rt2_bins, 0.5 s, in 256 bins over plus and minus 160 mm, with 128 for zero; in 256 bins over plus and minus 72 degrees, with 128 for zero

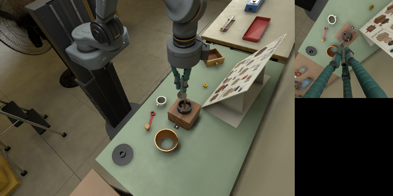R 566 17 285, 0 0 -100, 8 100 0, 16. Base. Camera 754 -335 759, -46 40 -80, 78 61 -15

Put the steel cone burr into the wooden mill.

0 126 146 126 128 128 128 255 128 128 128
